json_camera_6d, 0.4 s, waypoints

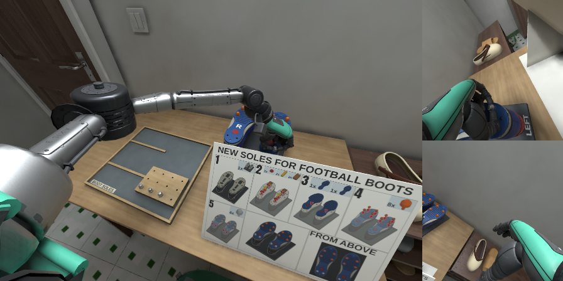R 462 -157 137, 4 71 70, 34 -67 66, 96, tips 15 -12 123, 21 106 124, 4 106 125, -13 107 122, -28 104 102. L 212 34 552, 4 71 71, -100 -1 7, 4, tips 17 -33 106, 18 -59 108, 7 -44 63, -10 -41 57, -22 -41 52. Base. Head 20 39. Camera 555, -4 -71 -71
{"right": {"position": [0.462, -0.157, 0.137], "rotation": [-0.940, -0.214, 0.264, 0.338, -0.671, 0.660], "gripper": 0.096, "thumb": [0.015, -0.012, 0.123], "index": [0.021, 0.106, 0.124], "middle": [0.004, 0.106, 0.125], "ring": [-0.013, 0.107, 0.122], "little": [-0.028, 0.104, 0.102]}, "left": {"position": [0.212, 0.034, 0.552], "rotation": [-0.062, 0.707, -0.704, -0.997, -0.013, 0.075], "gripper": 0.004, "thumb": [0.017, -0.033, 0.106], "index": [0.018, -0.059, 0.108], "middle": [0.007, -0.044, 0.063], "ring": [-0.010, -0.041, 0.057], "little": [-0.022, -0.041, 0.052]}, "base": [0.000, 0.000, 0.000], "head": [0.349, 0.681]}

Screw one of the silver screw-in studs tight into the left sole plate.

{"right": {"position": [0.462, -0.156, 0.137], "rotation": [-0.940, -0.215, 0.265, 0.340, -0.672, 0.658], "gripper": 0.096, "thumb": [0.015, -0.012, 0.123], "index": [0.021, 0.106, 0.124], "middle": [0.004, 0.106, 0.125], "ring": [-0.013, 0.107, 0.122], "little": [-0.028, 0.104, 0.102]}, "left": {"position": [0.211, 0.035, 0.552], "rotation": [0.000, 0.707, -0.708, -0.999, 0.029, 0.028], "gripper": 0.008, "thumb": [0.017, -0.030, 0.107], "index": [0.018, -0.062, 0.108], "middle": [0.007, -0.044, 0.065], "ring": [-0.010, -0.041, 0.058], "little": [-0.021, -0.040, 0.054]}, "base": [0.000, 0.000, 0.001], "head": [0.349, 0.680]}
